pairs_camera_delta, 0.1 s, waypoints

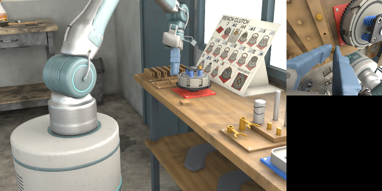R 131 -96 1507, -5 100 -2, -21 -3 -98, 9. Base. Camera 437, -3 -95 -31

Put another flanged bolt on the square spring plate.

position x=+9 y=-29 z=-9 rotation rx=-0.5 ry=-6.5 rz=-2.0 grip=-9 | base forward=+0 left=-1 turn_left=+0.0
